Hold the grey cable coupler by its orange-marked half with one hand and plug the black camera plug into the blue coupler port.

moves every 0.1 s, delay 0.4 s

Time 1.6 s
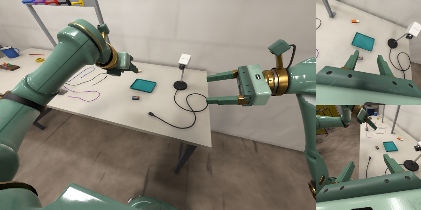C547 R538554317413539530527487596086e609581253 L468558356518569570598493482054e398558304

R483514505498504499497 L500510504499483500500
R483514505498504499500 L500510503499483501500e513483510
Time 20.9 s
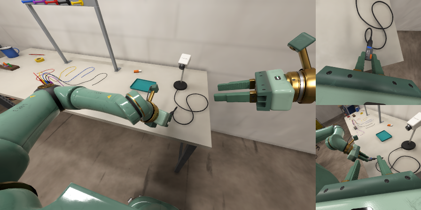C547 R543551310424549543553508584050e616577247 L510596320548577542578485440020e414560313

R502501498501502496500 L499511499
R501500499500501497500 L500506499
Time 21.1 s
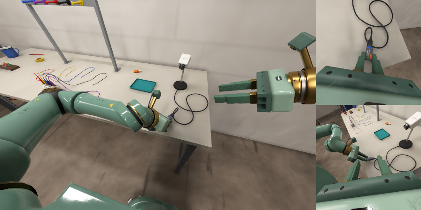C547 R544551310427552545555505583050e617575247 L510600320548574547575494434020e414563312

R501500499 L500502500500500500500
hold
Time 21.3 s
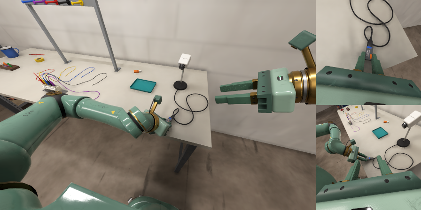C547 R545551309431555546557502582050e618573247 L510604320548573549572499431020e414566311

hold
hold
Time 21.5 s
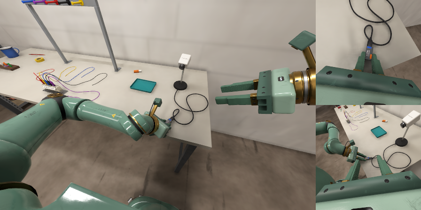C547 R545552309433557548558500581050e619571247 L510606320548572550572500431020e414568310

L500500499500500500510
L500500499500500500506
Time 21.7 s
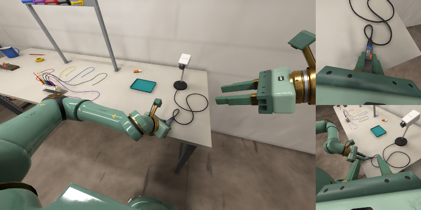C547 R545552309434558547558500581050e619571247 L510607320548572550572500431020e414568310

hold
hold
hold
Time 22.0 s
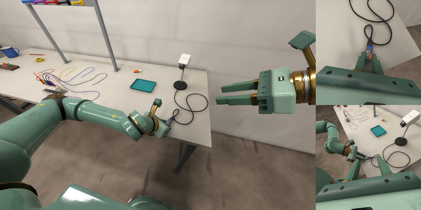C547 R545552309433558547558500581050e619571247 L510607320548572550572500431020e414568309

hold
hold
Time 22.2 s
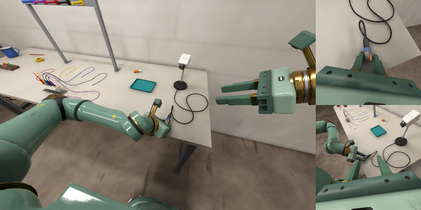C547 R545552309433558547558500581050e619571247 L510607320548572550572500431026e414568309

hold
L500500500500500500490
